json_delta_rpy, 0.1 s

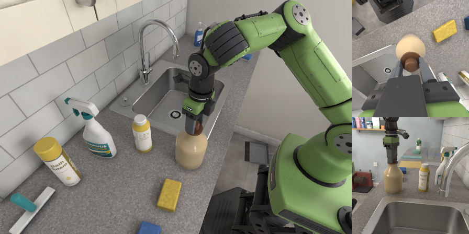R 419 76 202, 0 0 -100, 20 98 0, 46. Camera 318 470 656, 27 -63 -73, -90 -43 4

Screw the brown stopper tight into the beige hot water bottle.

{"arm": {"position": {"x": 0.6, "y": 0.0, "z": 6.0}, "grip": 0.55}}
